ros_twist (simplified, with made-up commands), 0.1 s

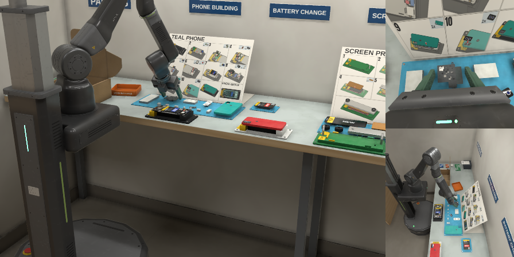R 510 -184 25, 59 -1 -81, -3 -100 0, 74. Camera -1311 -1083 646, 85 37 -36, 40 -92 0

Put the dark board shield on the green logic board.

twist: {linear: {x: 0.000, y: -0.001, z: -0.004}, angular: {x: 0.00, y: 0.00, z: 0.00}}
gripper: {position: 0.058}
